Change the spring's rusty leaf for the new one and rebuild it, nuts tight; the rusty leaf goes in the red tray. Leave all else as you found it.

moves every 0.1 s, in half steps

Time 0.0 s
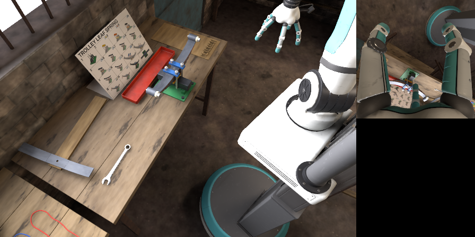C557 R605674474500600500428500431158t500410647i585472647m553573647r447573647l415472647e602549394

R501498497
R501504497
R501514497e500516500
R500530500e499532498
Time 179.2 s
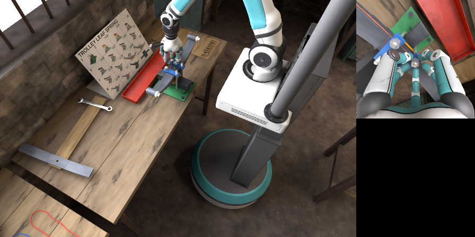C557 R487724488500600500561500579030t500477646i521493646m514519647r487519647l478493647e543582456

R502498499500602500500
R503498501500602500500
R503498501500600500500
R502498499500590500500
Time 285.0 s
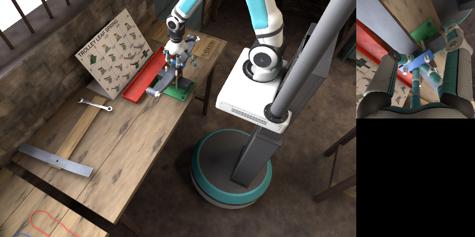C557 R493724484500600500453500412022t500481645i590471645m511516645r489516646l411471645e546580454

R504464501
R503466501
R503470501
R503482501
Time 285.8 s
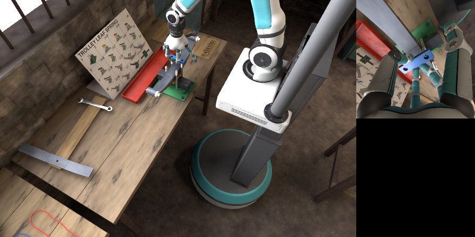C557 R493717484500600500453500412022t500481645i589471645m511516645r489516646l411471645e552577451

R503478501
R501464510
R498454537
R493454566
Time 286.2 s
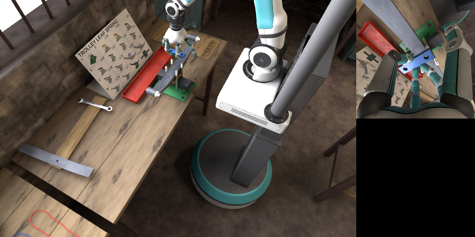C557 R493709490500600500453500412022t500481646i589471645m511516645r489515646l411471645e555576450

R488466589
R487482599
R487492604
R487496604
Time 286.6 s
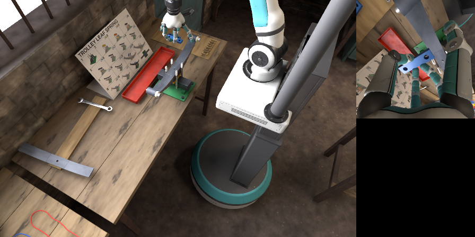C557 R489706512500600500453500412022t500481646i589471645m511516645r489515646l411471645e552579459

R487498604
R487498604
R487498604
R487498604
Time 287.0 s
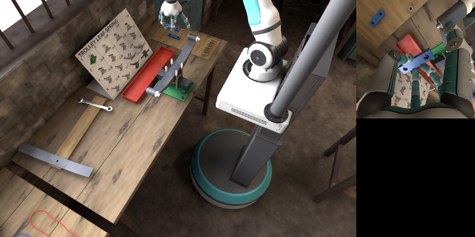C557 R486706535500600499453500412022t500481646i589471645m511516645r489515646l411471645e546587471

R486498602t500513493m498490495
R486502602
R485512600
R485528594
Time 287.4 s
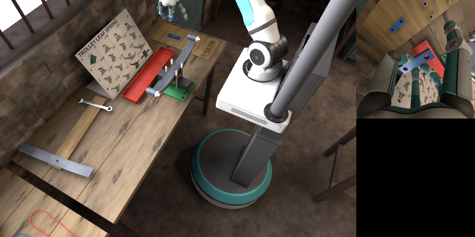C557 R483708558500600499453500412022t500481646i589471645m511515645r489515646l411471645e541599485

R489554580
R493576560
R497590535
R499598515
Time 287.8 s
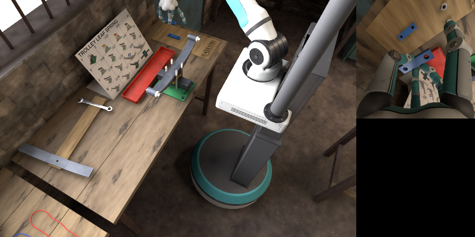C557 R481726569500600499453500412022t500481646i589471645m511515645r489515646l411471645e536615496

R501602502
R501602497
R501598496
R501588497
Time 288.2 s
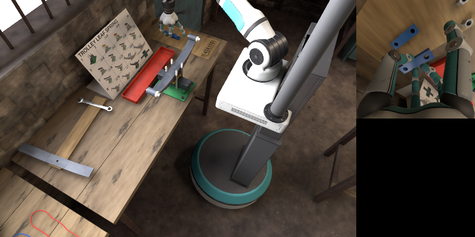C557 R481749570500600500453500412022t500481646i589471645m511515645r489515646l411471645e532628501

R501568497
R501546497
R501530497
R501522497m499490496r503489495
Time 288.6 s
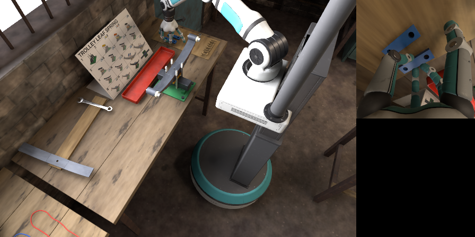C557 R481759570500600500453500412022t500481646i589471645m511515645r489515646l411471645e531636503

R501510497
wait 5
R501496497
hold
R499496498
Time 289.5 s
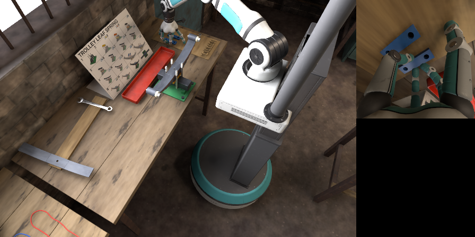C557 R481760569500600500453500412022t500480646i589471645m512515645r489515646l411471645e531637503

hold
Rm497491496r503491495
R501498497500498500500t500506497m499495498r501495498
Rt500499500m501500500r500499500
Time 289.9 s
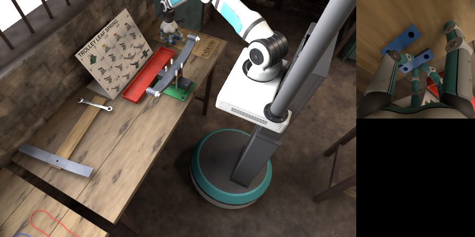C557 R481760569500600500454500411023t500480646i589471645m511515646r489515646l411471645e530637503

Rr499500500
Rm501501500r499501500
R502496499500502500500t500500499
Rt500499500m501502500r499502500
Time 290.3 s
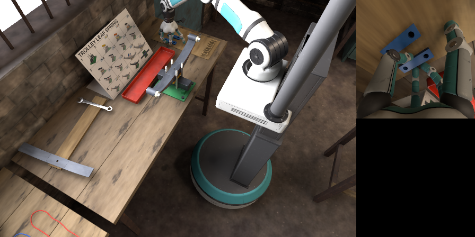C557 R481760569500600500453500412026t500478646i589471645m512517646r488517646l411471645e530638503

Rt500495500i503499499m503504500r496505500l497499499
Ri513496493m503505500r496505500l488496494
Ri515495491l487496492
R501494497i512496492m502502501l487496492
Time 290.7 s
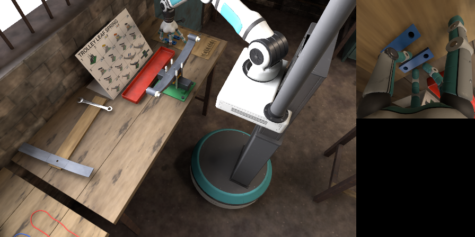C557 R481760569500600500453500412036t500473646i599468640m515521646r484521646l402468640e530638503

R501478497t500496501i509497493m503504501r497504501l488496491
R501456497t500494501i509497492m504505501r497505501l490497492
R501430497t500495500i508498493
R502408499l496499496
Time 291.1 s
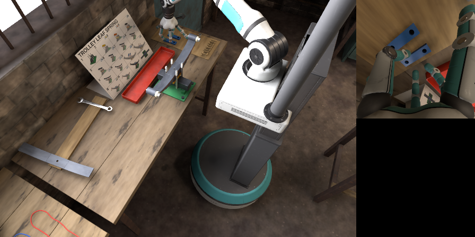C557 R481751569500600500453500412047t500468647i610464632m519525647r482525647l391464632e532631501

R502394499r499501500
R501390497
R501390496
R500392487
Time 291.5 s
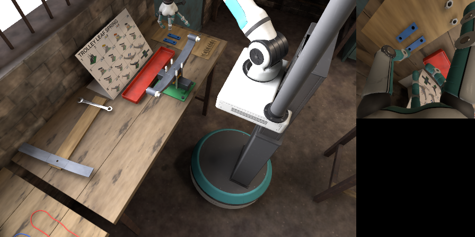C557 R481728569500600500453500412049t500468646i612464629m519526647r481526647l390464632e535617497

R499396471
R497406448
R493430424
R491454406
